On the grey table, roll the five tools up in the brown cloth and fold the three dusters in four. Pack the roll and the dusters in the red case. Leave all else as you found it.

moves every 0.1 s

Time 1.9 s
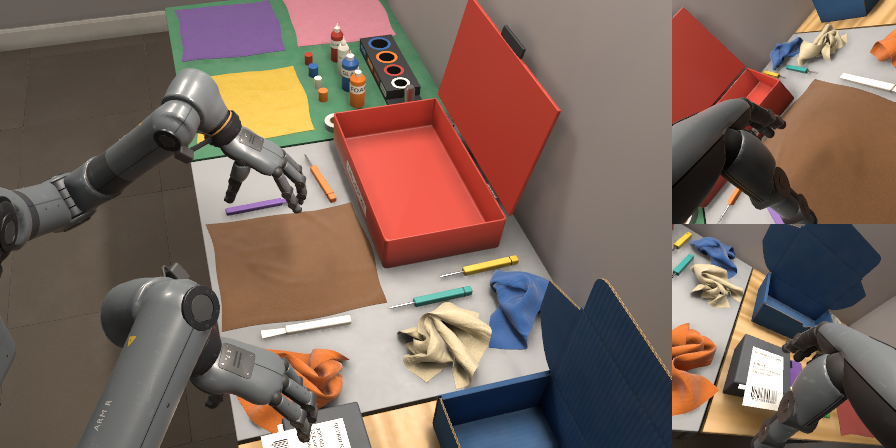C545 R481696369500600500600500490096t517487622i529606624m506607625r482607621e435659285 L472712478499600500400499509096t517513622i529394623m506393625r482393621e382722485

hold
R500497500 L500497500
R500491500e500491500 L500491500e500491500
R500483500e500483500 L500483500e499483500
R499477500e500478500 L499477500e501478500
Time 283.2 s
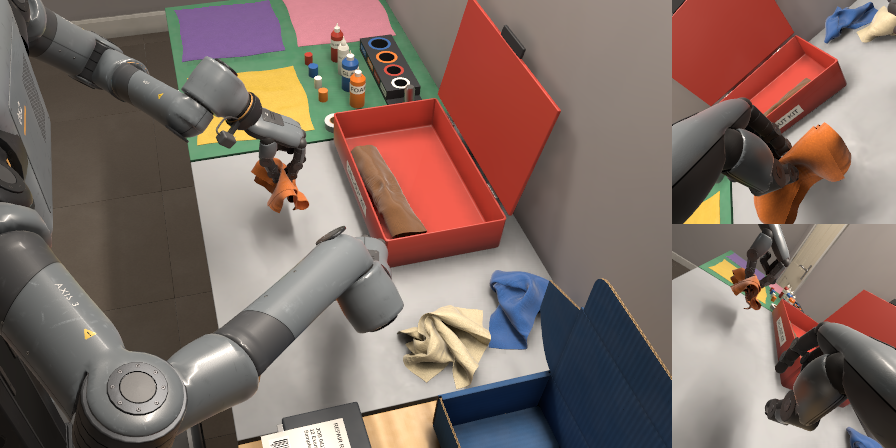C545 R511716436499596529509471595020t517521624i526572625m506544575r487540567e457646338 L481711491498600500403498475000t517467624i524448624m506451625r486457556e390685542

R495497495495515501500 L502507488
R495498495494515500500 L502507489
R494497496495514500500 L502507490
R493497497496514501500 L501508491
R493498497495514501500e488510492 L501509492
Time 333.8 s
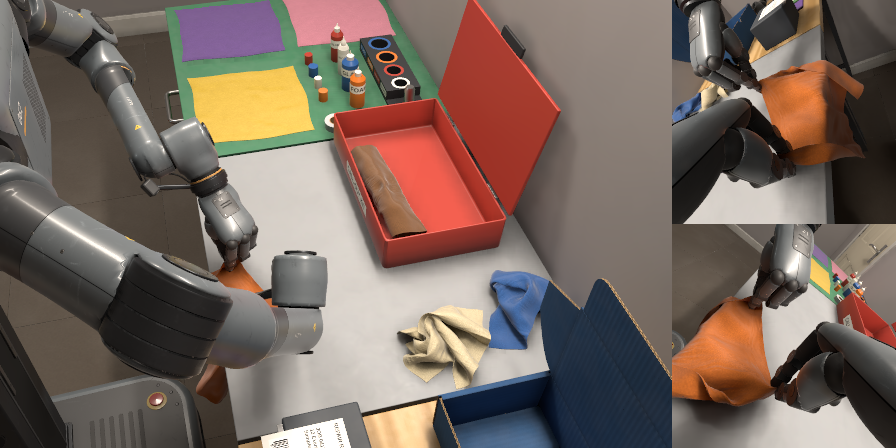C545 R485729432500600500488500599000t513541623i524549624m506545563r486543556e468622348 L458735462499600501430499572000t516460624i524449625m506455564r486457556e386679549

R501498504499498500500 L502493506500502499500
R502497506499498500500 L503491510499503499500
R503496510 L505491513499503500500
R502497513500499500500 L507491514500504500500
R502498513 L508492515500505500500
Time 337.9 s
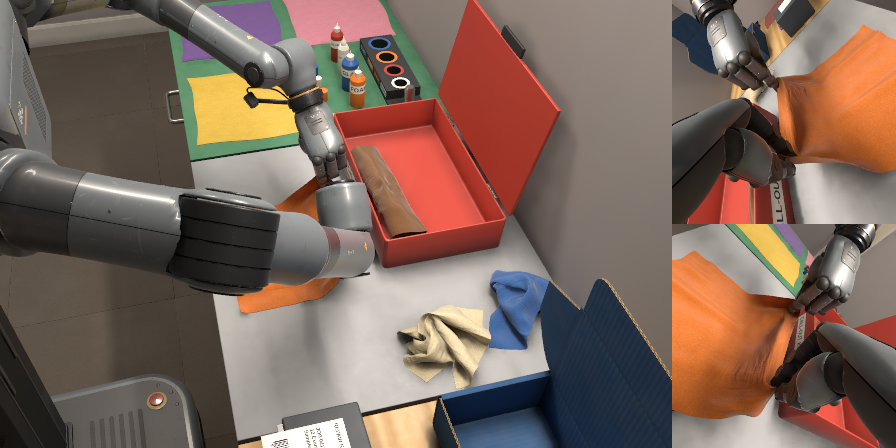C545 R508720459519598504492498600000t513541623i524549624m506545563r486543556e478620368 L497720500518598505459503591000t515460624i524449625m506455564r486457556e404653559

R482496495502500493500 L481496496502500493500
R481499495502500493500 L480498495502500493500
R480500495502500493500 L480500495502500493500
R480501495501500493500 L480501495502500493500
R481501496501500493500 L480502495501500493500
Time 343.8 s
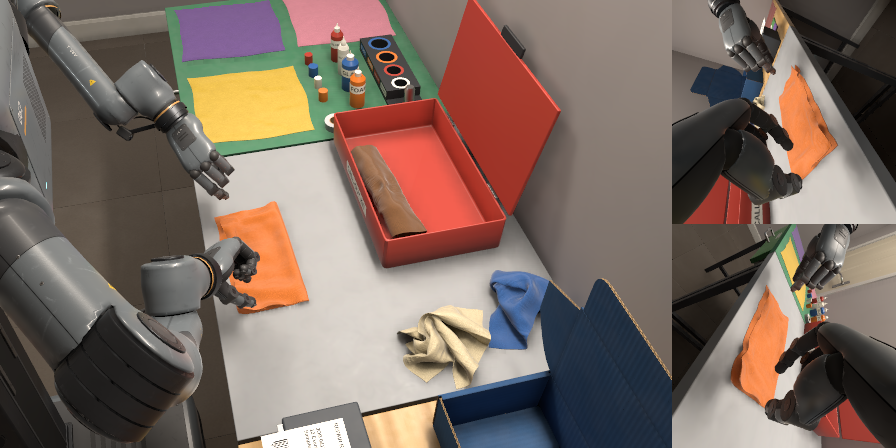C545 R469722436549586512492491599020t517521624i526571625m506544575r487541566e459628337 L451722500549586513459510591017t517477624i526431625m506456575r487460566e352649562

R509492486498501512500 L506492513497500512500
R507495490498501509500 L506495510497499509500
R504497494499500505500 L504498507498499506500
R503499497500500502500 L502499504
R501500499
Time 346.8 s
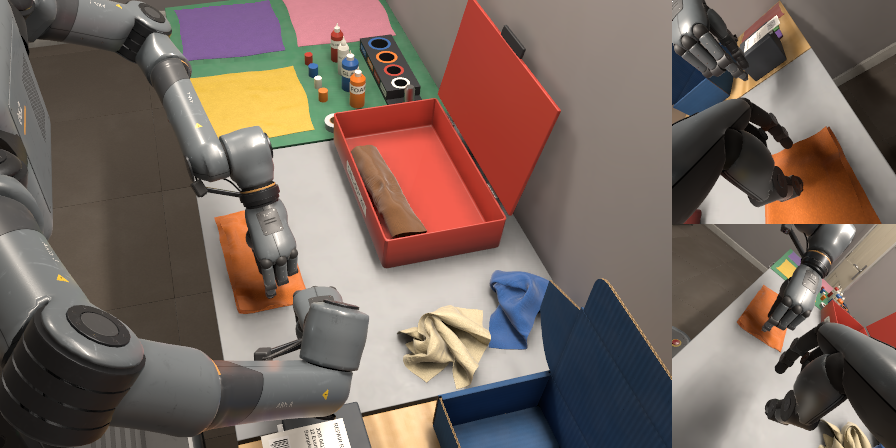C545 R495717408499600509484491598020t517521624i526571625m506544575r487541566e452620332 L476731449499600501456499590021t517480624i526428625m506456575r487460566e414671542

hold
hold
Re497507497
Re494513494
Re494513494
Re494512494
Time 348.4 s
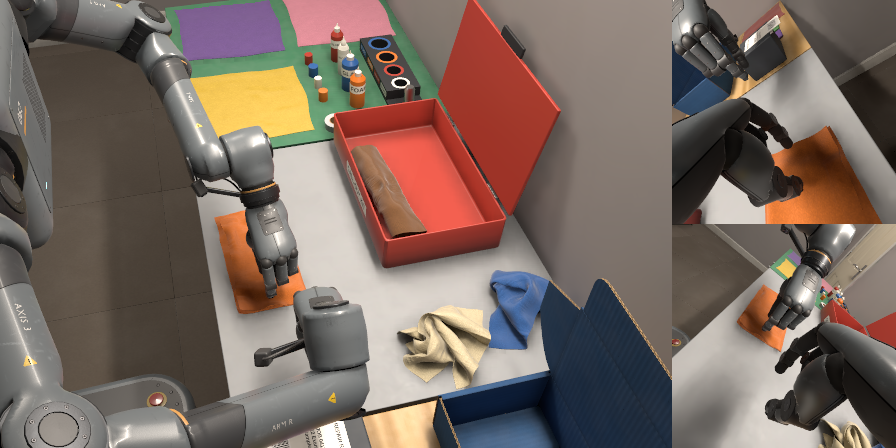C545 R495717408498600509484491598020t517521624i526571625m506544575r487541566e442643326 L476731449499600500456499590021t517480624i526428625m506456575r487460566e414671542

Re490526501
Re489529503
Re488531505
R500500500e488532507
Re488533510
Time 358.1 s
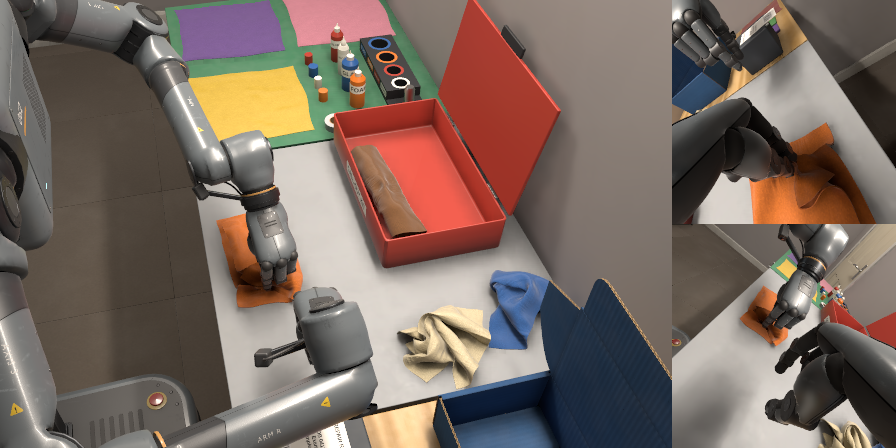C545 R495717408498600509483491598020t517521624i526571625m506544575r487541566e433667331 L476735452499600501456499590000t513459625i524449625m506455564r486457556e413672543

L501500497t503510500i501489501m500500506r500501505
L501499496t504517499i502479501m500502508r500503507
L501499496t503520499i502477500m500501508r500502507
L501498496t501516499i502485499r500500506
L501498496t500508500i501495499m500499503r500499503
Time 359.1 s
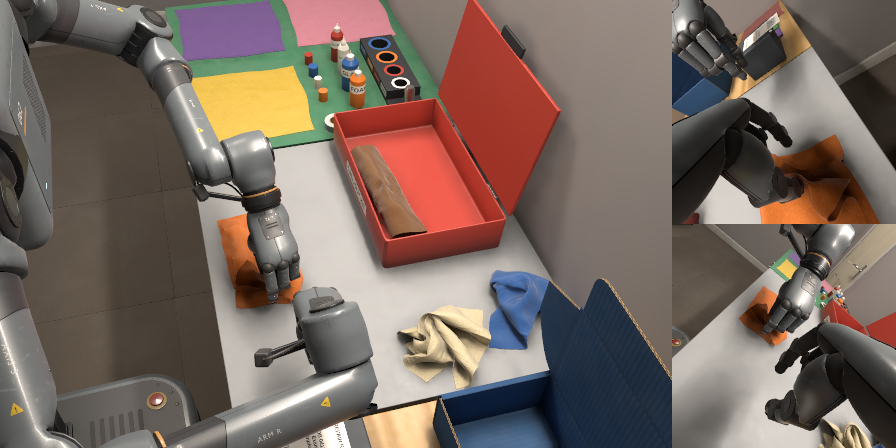C545 R495717408498600509483491598020t517521624i526571625m506544575r487541566e433667331 L477731448500600501456499590024t517481624i526426625m506456575r487459567e415672541

L500495499
L500497499
hold
hold
L499500501
L497499502
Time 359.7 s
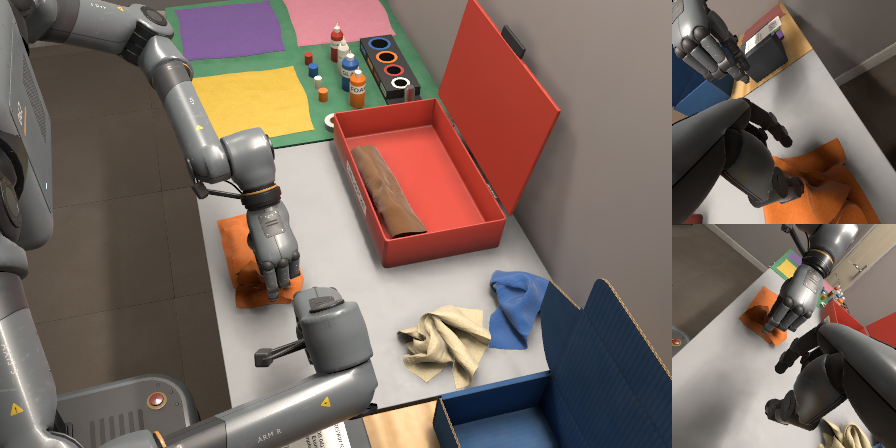C545 R495717408498600509483491598020t517521624i526571625m506544575r487541566e433667331 L477730448500600501456499590024t517481624i526426625m506456575r487459567e415671541

L493498503
L490498504
L487499506
L486501506
L487504505
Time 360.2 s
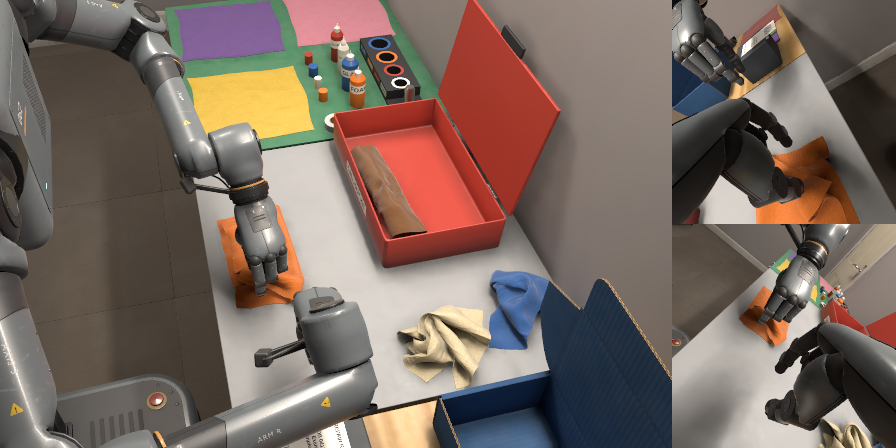C545 R495717408498600509483491598020t517521624i526571625m506544575r487541566e433667331 L471730450500600501456499590024t517481624i526426625m506456575r487459567e411671544

L488508503
L493511502
L498511501
L500508500
L500505500
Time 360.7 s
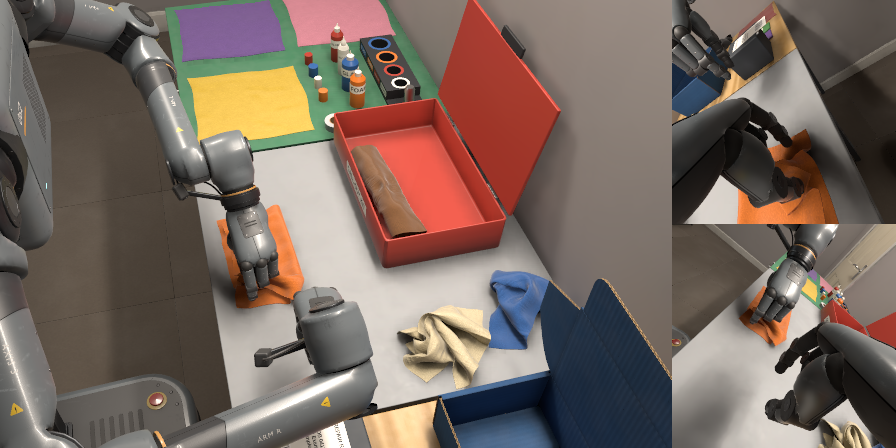C545 R495717408498600509483491598020t517521624i526571625m506544575r487541566e433667331 L468735451500600501456499590024t517481624i526426625m506456575r487459567e408673545

hold
hold
L500500500
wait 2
L500501500
hold
L500501500
L500502500
hold
L500501500
hold
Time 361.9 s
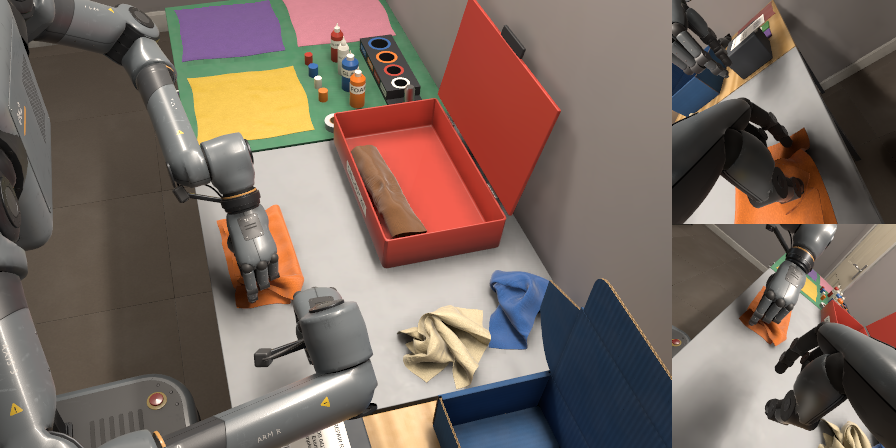C545 R495717408498600509483491598020t517521624i526571625m506544575r487541566e433667331 L468736451500600501456499590024t517482624i526426625m506456575r487459567e408674545

hold
hold
Lt500500499
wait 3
Lt500498501i500503500
L500501498t500492501i499509500
L501501495t500489501i499513500
L502501494t500488500i499506500
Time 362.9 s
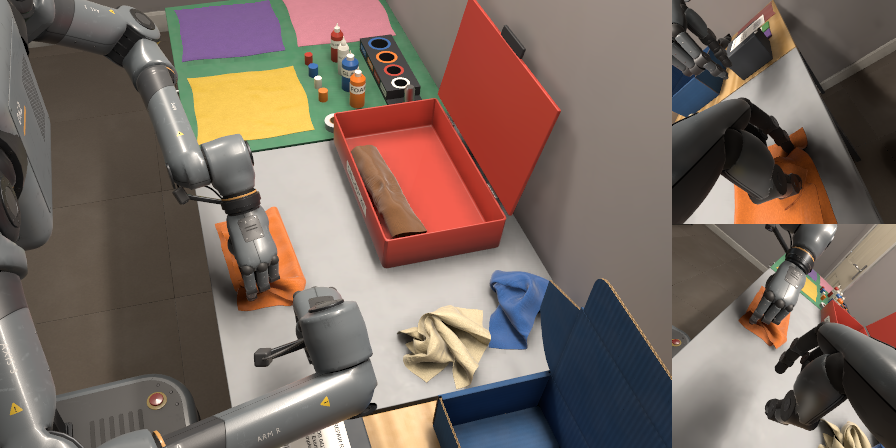C545 R495717408499600509483491598020t517521624i526571625m506544575r487541566e433667331 L468735450499600501456499590013t516475624i525436625m506456575r487459567e408674544

L502502494t500494500i499506500
L501502494t501495500
L501501494t501497499i500505499
L501501494t501491498i499508498m500500498r500500498
L501501494t501490497i499509497m500500497r500500497
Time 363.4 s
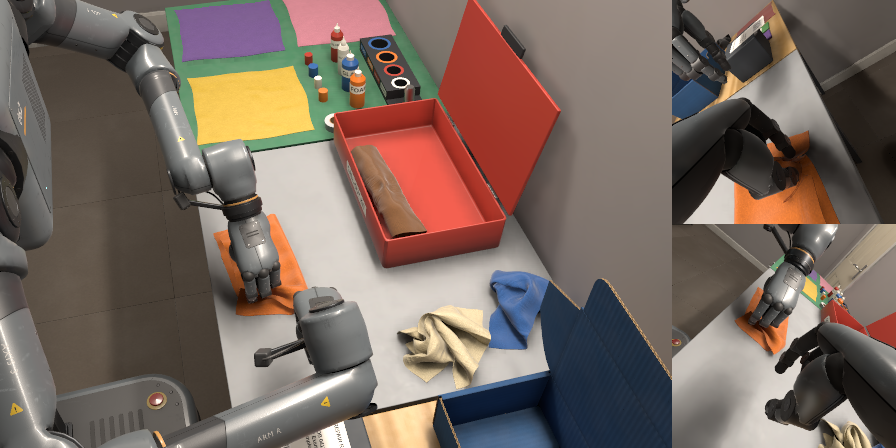C545 R495717408498600509483491598020t517521624i526571625m506544575r487541566e433667331 L469736447499600501456499590000t517467623i524444624m506456574r487459565e410675542

L502501494t501493498i500506498m500500497r500500497
L502500494t500498500i500501500m500500497r500500497
L501500494t500501501i500498501m500500497r500500497
L501501495t500502501m500500497
L501501495m500500499
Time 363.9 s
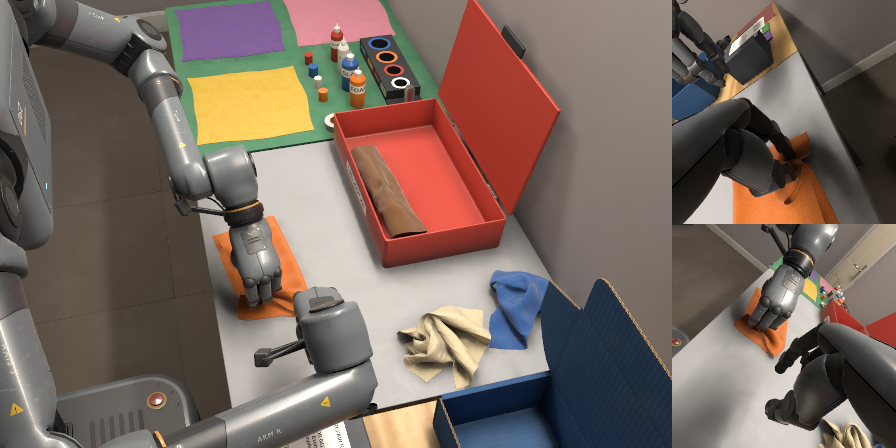C545 R495717408498600509483491598020t517521624i526571625m506544575r487541566e433667331 L470736443499600501456499590000t517465623i524446624m506456569r487459561e412676539

L501501495m500500501r500500501
L501502497r500500502
Lt500501500i500499500m500501502
L500501500i500499501m500501502r500500502
Li500499501m500500502r500500502
hold
Lt500502501i500496500m500500503r500500503
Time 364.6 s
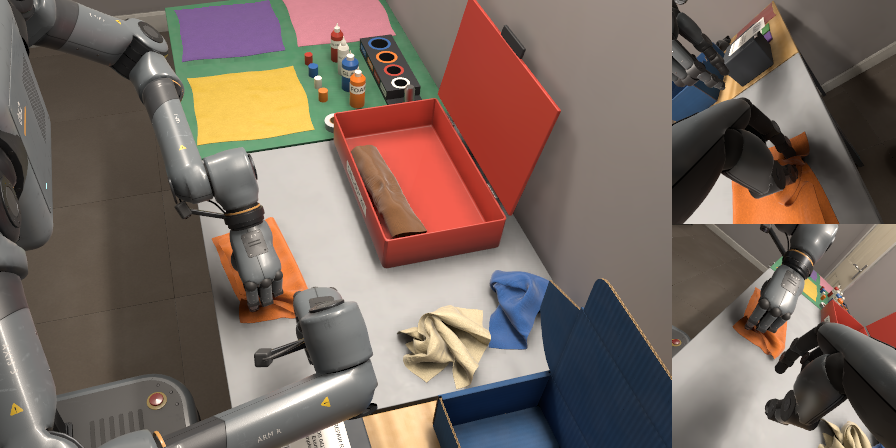C545 R495717408498600509483491598020t517521624i526571625m506544575r487541566e433667331 L470736442500600501456499590000t517466623i524444625m506456572r487459564e412677538

Lt500503501i500495500
L500502499t500509501i501490500m500500502
L501502498t500517500i501487500
L501501497t501524499i502484500
L500501497t500525498i501486500
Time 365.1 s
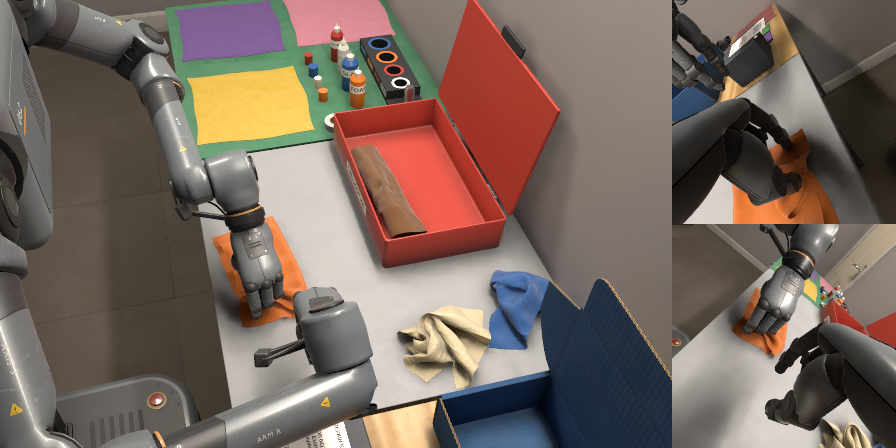C545 R495717408498600509483491598020t517521624i526571625m506544575r487541566e433667331 L471736441500600501456499590021t517480623i526429625m506456575r487459567e413677537

L500502497t501520498
L500501497t500512499i500495500
L501501497t500507500i500500501
L501501497t500493502i500505500m500500499r500500499
L501501497t500486502i499509499m500500497r500500497
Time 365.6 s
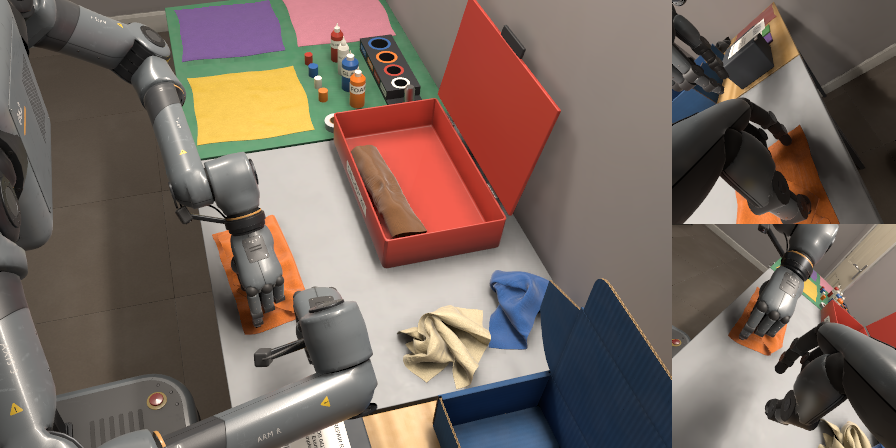C545 R495717408499600509483491598020t517521624i526571625m506544575r487541566e433667331 L471736439500600501456499590042t517499622i526424625m506456575r487459567e414678536

L501502497t500485501i499509498
L501501497t500488500i499507499m500500497r500500497
L501501496t500497500i501490501m500500503r500500502
L501501496
L501501497m500500503
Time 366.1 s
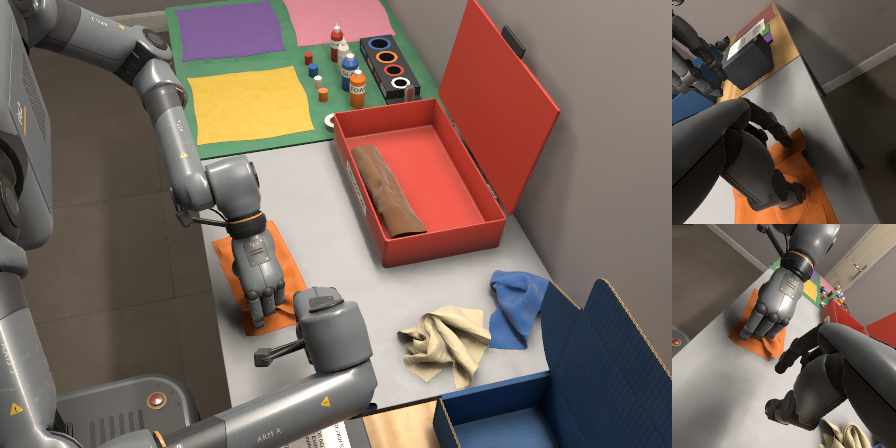C545 R495717408498600509483491598020t517521624i526571625m506544575r487541566e433667331 L471736437499600501456499590032t516488624i526423625m506456574r487459565e415678534

L500501498r500500501
Li500498500
Lt501498500
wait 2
L500499500t501498500
L500496500
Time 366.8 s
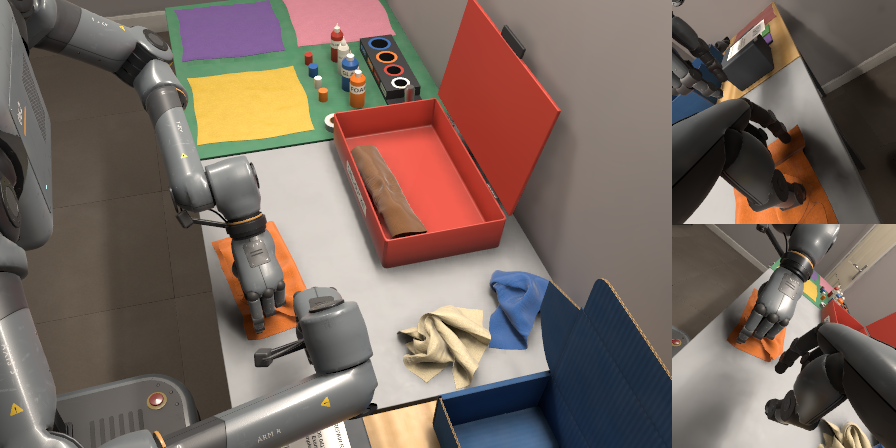C545 R495717408498600509483491598020t517521624i526571625m506544575r487541566e433667331 L471736437499600501456499590033t517488623i527419625m506456575r487459566e415678534

L500490500t501498500
L499486501t500499500
L498486504t500501500i500501500
L496488507
L496491506
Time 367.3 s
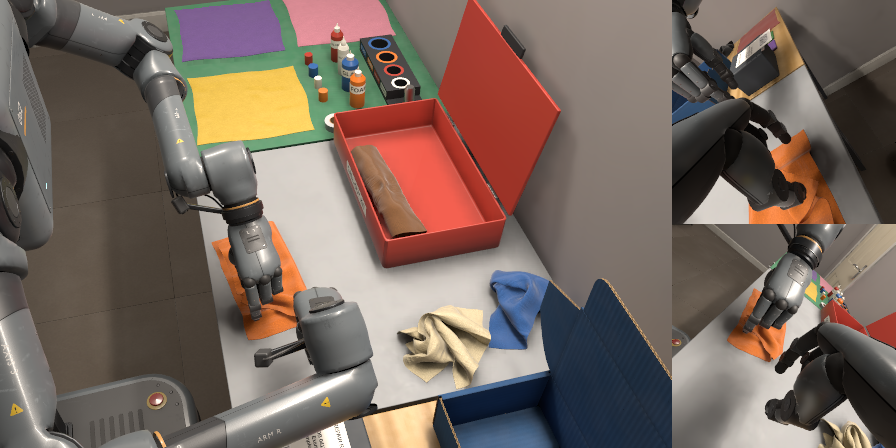C545 R495717408498600509483491598020t517521624i526571625m506544575r487541566e433667331 L470729439500600501456499590033t517487623i527420625m506456575r487459566e415676537

L497495504
hold
hold
hold
L499500503
L499500507
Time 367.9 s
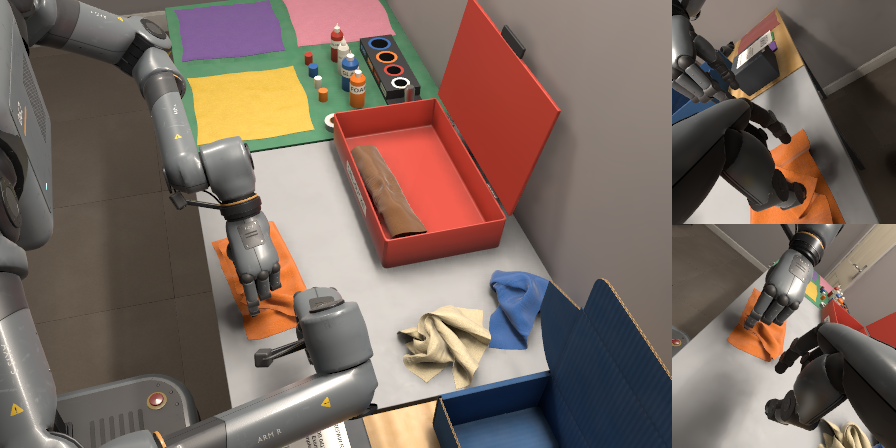C545 R495717408498600509483491598020t517521624i526571625m506544575r487541566e433667331 L470728440500600501456499590033t517487623i527420625m506456575r487459566e414675538

L498500514
L497500520
L497500524
L499500527
L500501528
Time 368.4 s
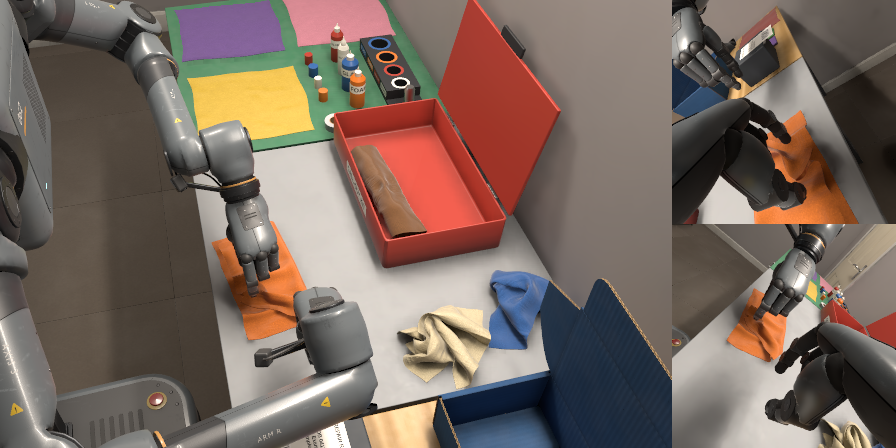C545 R495717408498600509483491598020t517521624i526571625m506544575r487541566e433667331 L468728451500600501456499590033t517488623i527420625m506456575r487459566e408672546

L502502528
L504503527
L506506525
L506511518
L505514510
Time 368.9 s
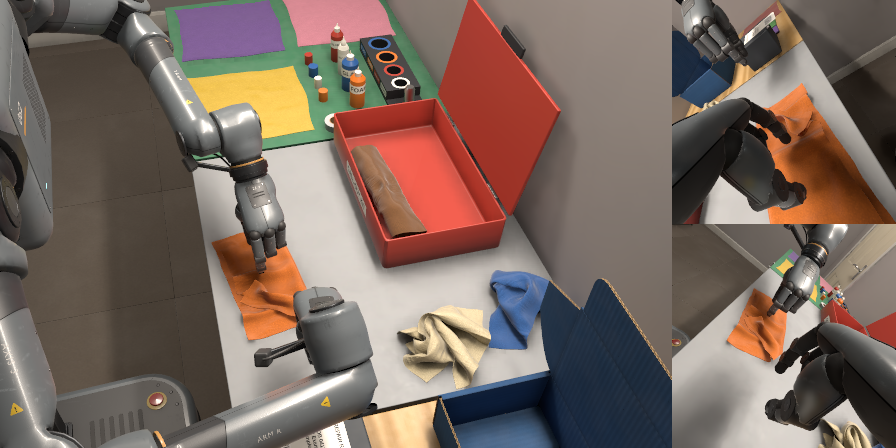C545 R495717408498600509483491598020t517521624i526571625m506544575r487541566e433667331 L471731465500600501456499590033t517488623i527420625m506456575r487459566e404666552

L501513503
L499508499
L499504499
L500501499
hold
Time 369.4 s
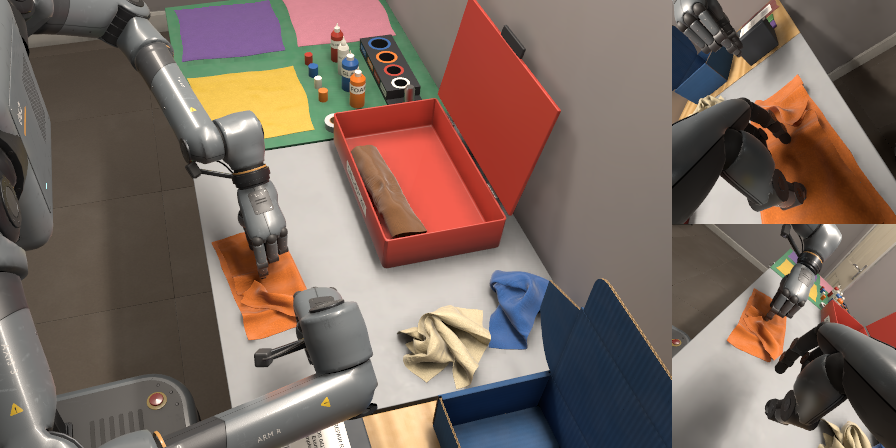C545 R495717408498600509483491598020t517521624i526571625m506544575r487541566e433667331 L471735465500600501456499590033t517488623i527420625m506456575r487459566e403668551

hold
hold
L499500499
L499500496
L498500492
L497499489
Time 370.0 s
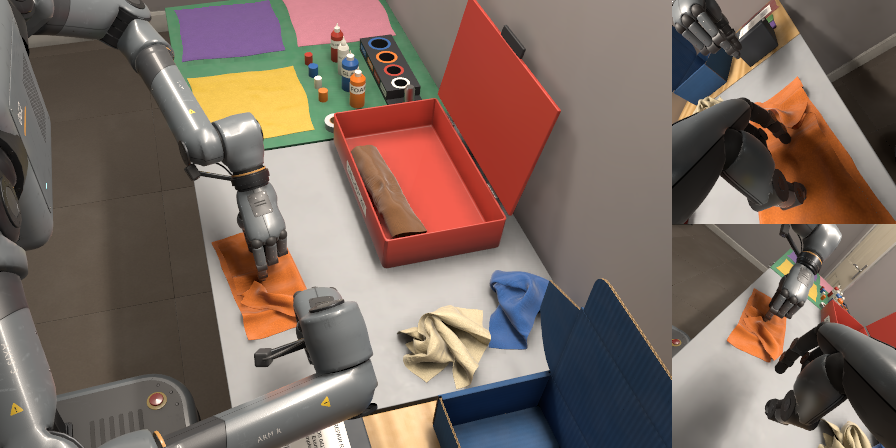C545 R495717408498600509483491598020t517521624i526571625m506544575r487541566e433667331 L470735463499600501456499590033t517488623i527420625m506456575r487459566e404669551

L496499485
L496500484
L496500484
L497500484
L497500483
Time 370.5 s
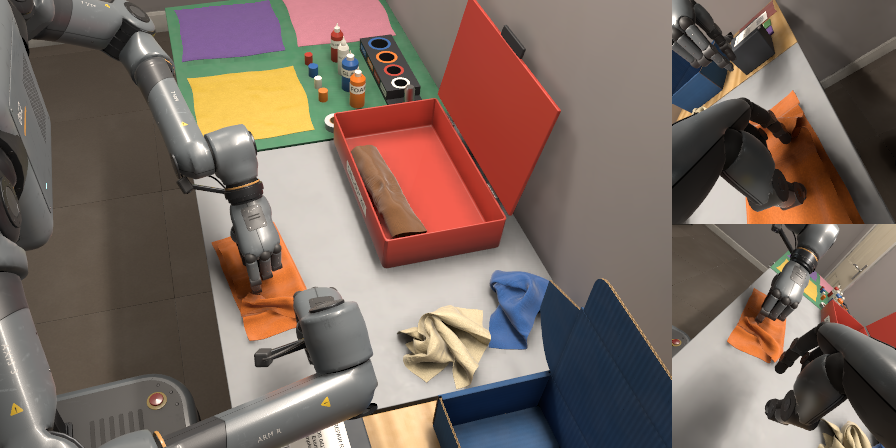C545 R495717408498600509483491598020t517521624i526571625m506544575r487541566e433667331 L469735455500600501456499590033t517488623i527420625m506456575r487459566e406673546

L496500483
L497500483
L500500483
L502500484
L503500483
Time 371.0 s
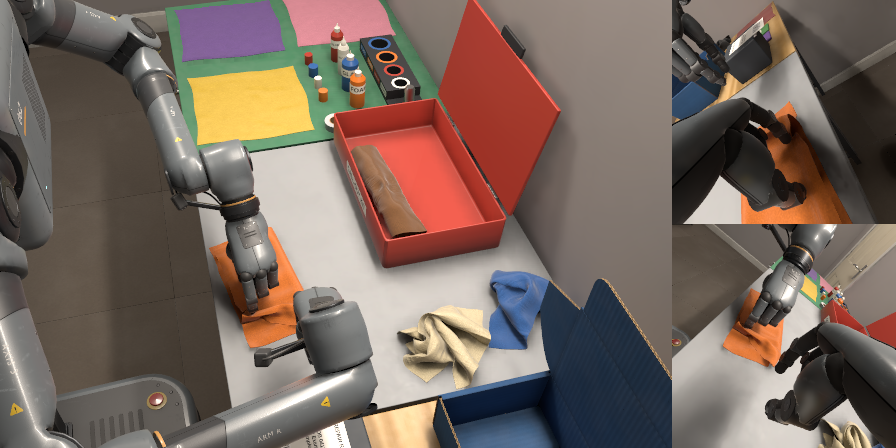C545 R495717408498600509483491598020t517521624i526571625m506544575r487541566e433667331 L468735445499600501456499590033t517488623i527420625m506456575r487459566e409677540

L504500483
L504500484
L504498484
L505497485
L505493490
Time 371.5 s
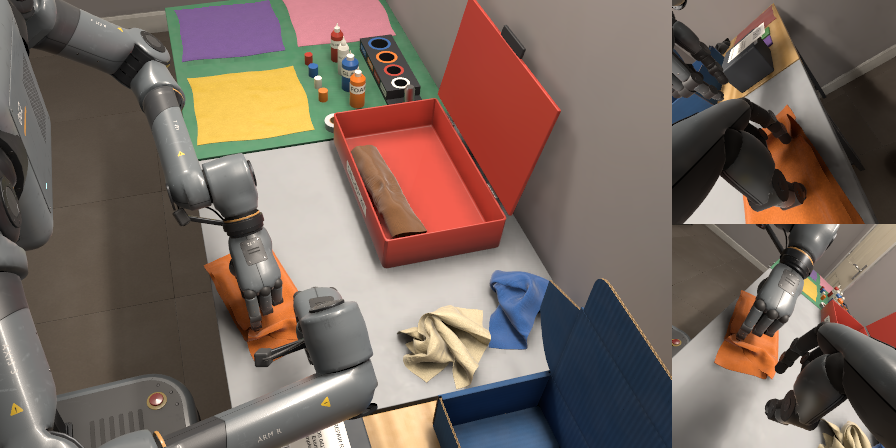C545 R495717408498600509483491598020t517521624i526571625m506544575r487541566e433667331 L471735436499600501456499590033t517488623i527420625m506456575r487459566e414679533

L505489495
L505487500
L504489505
L503492505
L501495503
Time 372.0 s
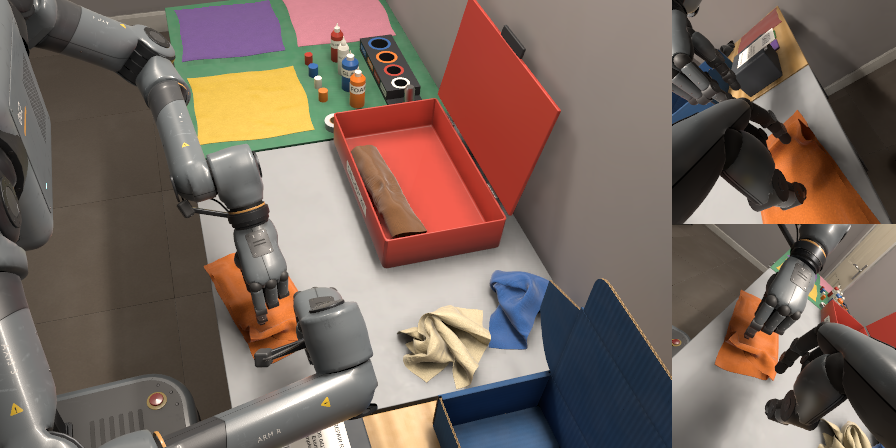C545 R495717408498600509483491598020t517521624i526571625m506544575r487541566e433667331 L473729436500600501456499590033t517488623i527420625m506456575r487459566e416677534

hold
hold
hold
R502499499 L501500498500499500500t500495500i500505500
R505498497 L501500495500498500500
R510497494 L501500490500496500500
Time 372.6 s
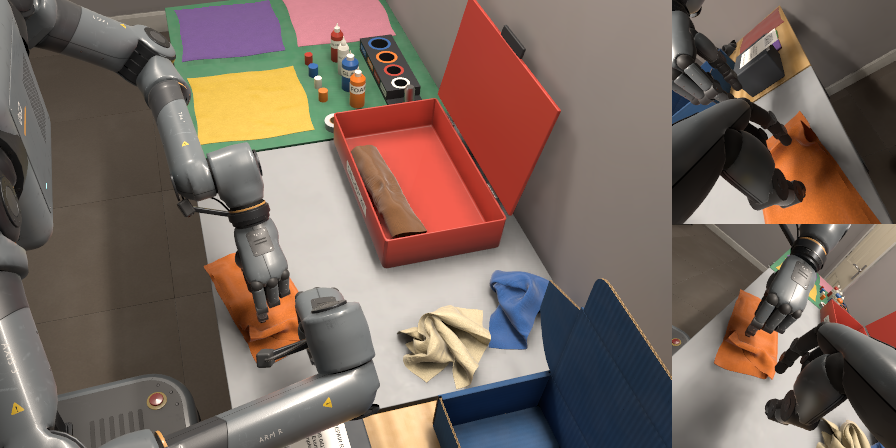C545 R496717407498600509483491598020t517521624i526571625m506544575r487541566e434667331 L473729436500600501454499589028t517484623i526424625m506456575r487459566e417678533

R514496491 L501500485500493500500i500502500
R518495489499501500500 L501501482500491500500t500495499i500506499m500500498r500500499
R520495488 L500501481500490500500t500501500i500501500m500499500r500500501
R518495489 L500502484500492500500t500497500i500504500m500500499r500500499
R515496491 L500504487500495500500t499501501i500498501m500500501r500500501
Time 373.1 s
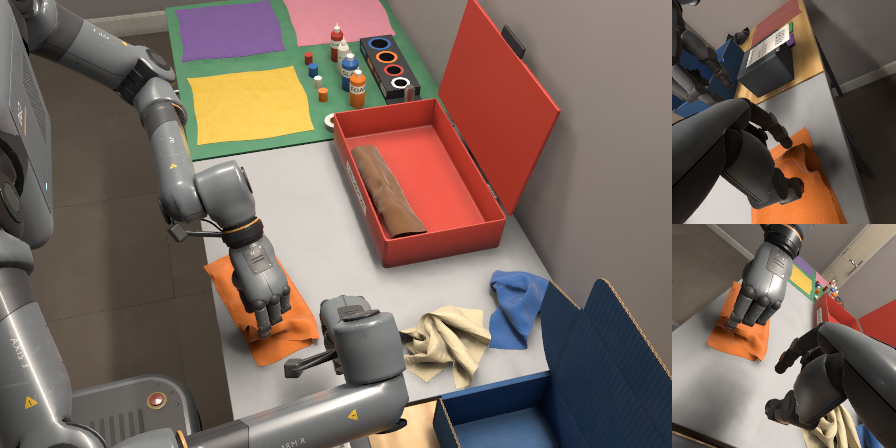C545 R505714402498600508484492598020t517521624i526571625m506544575r487541566e439666333 L474729427499600501441499581023t517482623i526428625m506456574r487459566e417683524

R511497494 L500505491500497500500i500498500
R507498497 L500505495t500501500
L500503499
hold
hold
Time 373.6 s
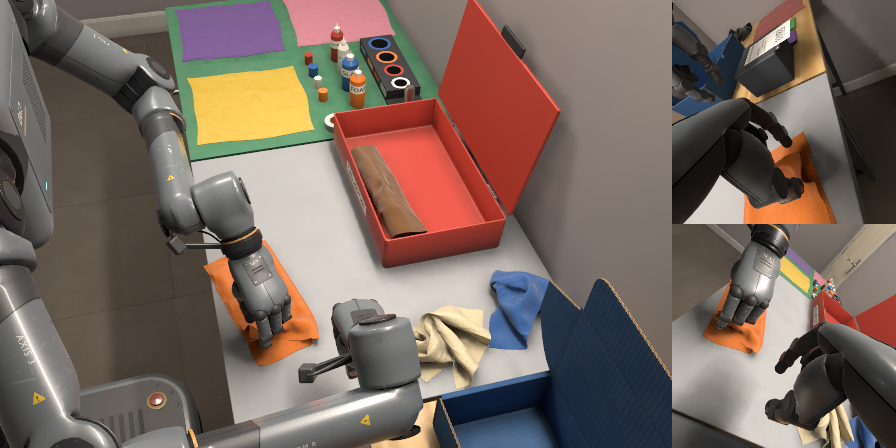C545 R509713400498600508484492598020t517521624i526571625m506544575r487541566e441665334 L474731424499600501439499579024t517482624i526426625m506456575r487459567e417685522

hold
L500504500
L500507500
L500508500e500499500
R500500500e499503502 L500507500
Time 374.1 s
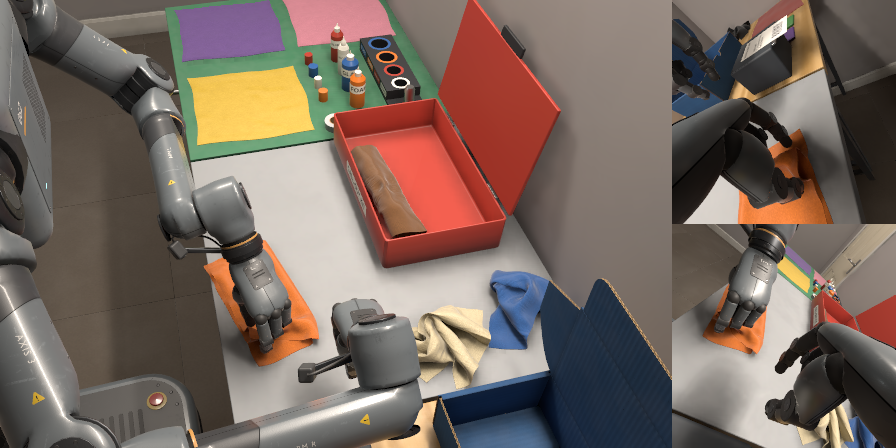C545 R509713400499600508484492598020t517521624i526571625m506544575r487541566e440665334 L474734424499600501439499579024t517482623i526426625m506456575r487459567e416685521

L500504500
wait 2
Lt500497500i500502500
Lt500495500i500504500
L500500500t500495500i500504500
Lt500496500i500504500
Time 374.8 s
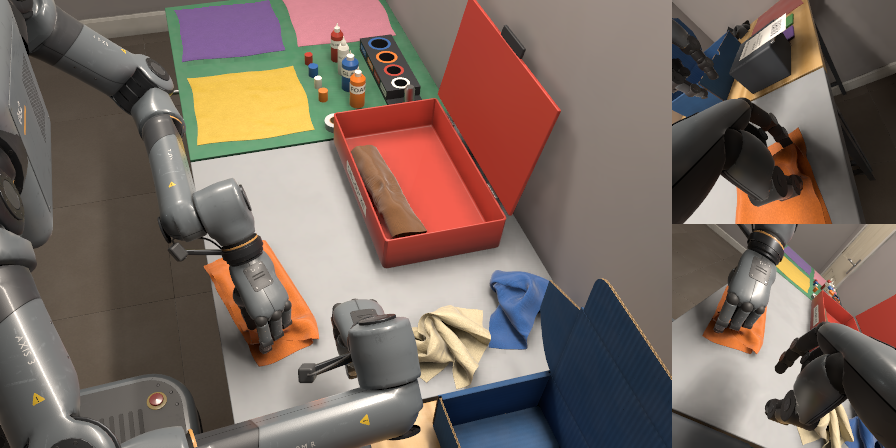C545 R509714400499600508484492598020t517521624i526571625m506544575r487541566e440666335 L474735424499600501439499579018t517478623i526430625m506456575r487459567e416685521

Lt500496500i500504500
Lt500496500i500504500
Lt500496500i500504500
Lt500496500i500504500
Lt500496500i500504500
